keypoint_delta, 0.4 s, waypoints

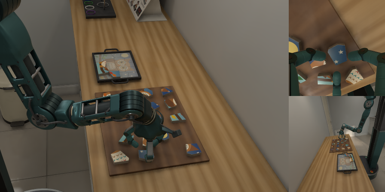R 58 770 671, -1 100 0, -79 0 -61, 51, tips 0 -34 139, 30 17 139, -29 17 139. Base. Camera 809, 4 63 78, 100 -7 0

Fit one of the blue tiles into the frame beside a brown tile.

R500520501505501503498501497t500500500i500500500m500500500
